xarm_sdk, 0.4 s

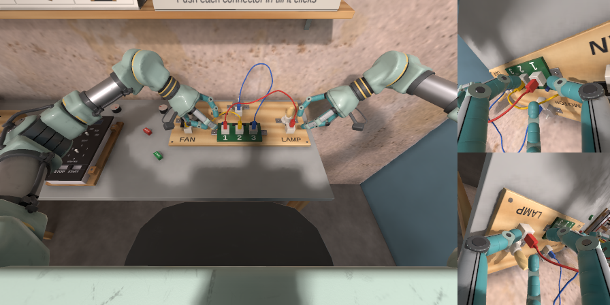R 531 -256 81, 0 65 -76, 0 76 65, 43, tips 0 -28 146, 25 15 147, -27 16 146. L 524 58 86, 0 -63 -78, 0 78 -63, 44, tips 0 30 146, 26 -15 146, -26 -15 146. Base. Head 0 54. Camera 100 -1 514, 58 0 -82, 0 -100 0
right.set_servo_cartesian([530.5, -256.4, 81.2, 139.5, 0.3, 179.9])
right.set_gripper_position(258)
right.move_thumb(0.0, -28.3, 146.3)
right.move_index(25.5, 14.6, 146.6)
right.move_middle(-27.1, 15.5, 146.0)
left.set_servo_cartesian([524.0, 58.0, 86.5, -141.1, -0.1, 179.9])
left.set_gripper_position(262)
left.move_thumb(0.0, 30.2, 146.5)
left.move_index(25.6, -14.7, 146.1)
left.move_middle(-26.1, -15.0, 146.3)
base.move(0.0, 0.0, 0.0)
head.move(0.1, 54.5)

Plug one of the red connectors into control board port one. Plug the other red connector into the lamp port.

right.set_servo_cartesian([451.2, -271.3, 101.3, 154.4, 0.3, 179.9])
right.set_gripper_position(260)
right.move_thumb(0.0, -28.7, 146.3)
right.move_index(26.4, 15.3, 146.6)
right.move_middle(-26.5, 15.2, 146.2)
left.set_servo_cartesian([457.5, 105.0, 103.9, -154.6, 0.0, 180.0])
left.set_gripper_position(263)
left.move_thumb(0.0, 31.1, 146.3)
left.move_index(25.5, -14.6, 146.2)
left.move_middle(-26.1, -14.9, 146.3)
base.move(0.0, -0.2, 0.0)
head.move(-0.1, 54.4)
